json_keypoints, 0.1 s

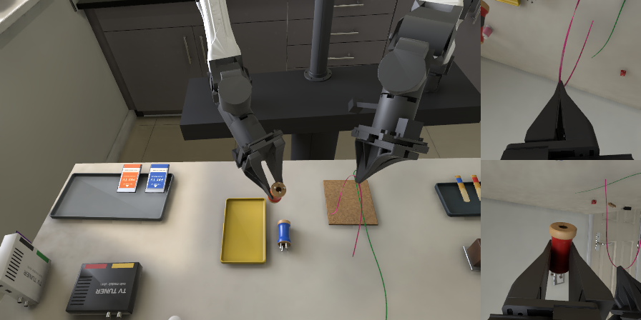R 491 -169 154, 78 45 -43, -48 88 4, 22. L 505 -18 206, 60 -27 -75, -6 92 -38, 0. Camera 870 -182 671, -67 -8 -74, -1 100 -10
{"right": {"points": [397.0, -222.7, 205.9, 501.0, -187.2, 153.2, 480.7, -150.2, 155.1]}, "left": {"points": [433.4, 14.1, 296.4, 504.4, -9.2, 202.0, 505.7, -27.7, 209.7]}}

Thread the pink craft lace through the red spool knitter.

{"right": {"points": [396.9, -222.6, 206.1, 498.5, -182.7, 153.6, 483.0, -154.5, 155.0]}, "left": {"points": [428.8, 21.3, 328.1, 504.0, -8.8, 239.1, 505.3, -26.4, 248.3]}}
